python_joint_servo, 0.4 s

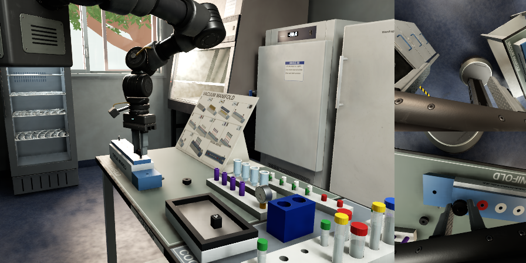R joints 81 30 -117 120 -66 -22 -159, 381 -212 103, 0 -1 -100, 40 92 0, 26. L joints -34 145 30 103 -60 37 145, 502 385 452, 0 0 -100, 0 -100 0, 110. Torso joints 864. Base. Camera -502 -669 362, 94 28 -20, 29 -96 0
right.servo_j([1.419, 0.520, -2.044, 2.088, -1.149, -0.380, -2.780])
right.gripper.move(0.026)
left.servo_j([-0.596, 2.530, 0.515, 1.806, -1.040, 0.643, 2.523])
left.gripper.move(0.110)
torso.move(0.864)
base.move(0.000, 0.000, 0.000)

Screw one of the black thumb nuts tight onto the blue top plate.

right.servo_j([1.402, 0.518, -2.046, 2.070, -1.137, -0.388, -2.797])
right.gripper.move(0.018)
left.servo_j([-0.598, 2.532, 0.515, 1.803, -1.040, 0.645, 2.521])
base.move(0.000, 0.000, 0.001)
